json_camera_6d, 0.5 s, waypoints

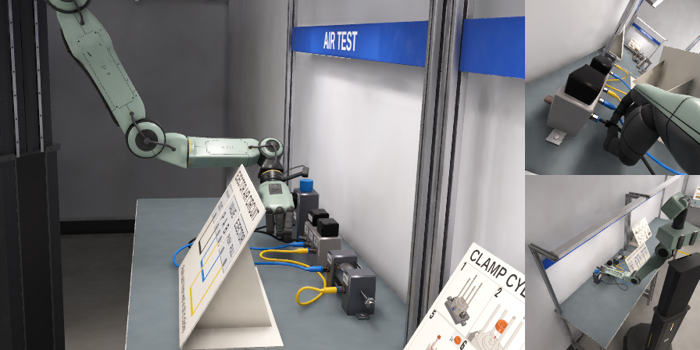R 59 178 1682, 5 99 9, 6 8 -99, 0, tips 22 43 128, 25 67 130, 8 54 76, -13 52 67. Base. Camera 565, 3 -98 -21
{"arm": {"position": [0.059, 0.178, 1.682], "rotation": [0.996, -0.060, 0.060, 0.065, 0.084, -0.994], "gripper": 0.000, "thumb": [0.022, 0.043, 0.128], "index": [0.025, 0.067, 0.130], "middle": [0.008, 0.054, 0.076], "ring": [-0.013, 0.052, 0.067]}, "base": [0.000, 0.000, 0.000]}

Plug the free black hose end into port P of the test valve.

{"arm": {"position": [0.055, 0.178, 1.680], "rotation": [0.996, -0.057, 0.061, 0.065, 0.083, -0.994], "gripper": 0.000, "thumb": [0.025, 0.063, 0.118], "index": [0.030, 0.045, 0.114], "middle": [0.008, 0.054, 0.076], "ring": [-0.013, 0.052, 0.067]}, "base": [0.000, 0.000, 0.000]}
